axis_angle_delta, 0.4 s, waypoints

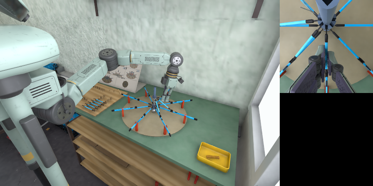R 727 -250 98, -13 13 -98, 71 71 0, 3. Base. Camera 25 -530 562, 73 48 -50, 54 -84 -1

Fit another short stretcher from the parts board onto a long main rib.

rotation: -0.72 -0.64 0.25 0.1; gripper: 1.5
base: 0.0 0.0 0.0
